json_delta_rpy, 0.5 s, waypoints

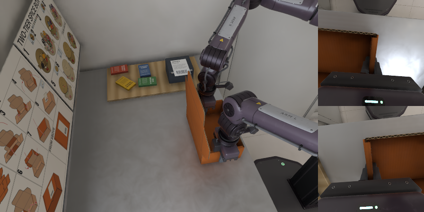R 495 -228 881, 1 0 -100, 1 100 0, 9. L 494 -3 884, 1 0 -100, 1 100 0, 9. Base. Camera 748 373 1653, -7 -65 -75, -99 16 -5

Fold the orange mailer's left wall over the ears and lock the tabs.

{"right": {"position": {"x": 0.2, "y": 1.4, "z": -0.2}, "rotation": {"roll": 0.4, "pitch": 0.8, "yaw": 0.3}, "grip": 0.00}, "left": {"position": {"x": -0.6, "y": 0.4, "z": -13.0}, "rotation": {"roll": -0.2, "pitch": 0.6, "yaw": 0.0}, "grip": 0.06}, "base": {"forward": 0.2, "left": 0.1, "turn_left": 0.0}}
